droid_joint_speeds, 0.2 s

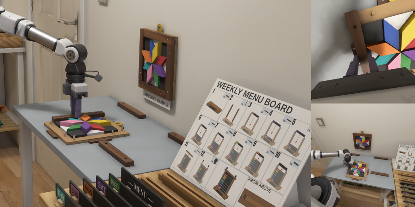R joints -82 99 105 125 91 73 127, 602 149 35, 0 0 -100, 21 -98 0, 27. Torso joints 590. Base. Camera 294 -1666 598, 31 91 -27, 95 -31 4

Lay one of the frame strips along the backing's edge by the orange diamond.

[0.01, -0.01, 0.02, -0.01, 0.01, -0.01, 0.00, 0.82, -0.001, 0.000, 0.000, 0.00]
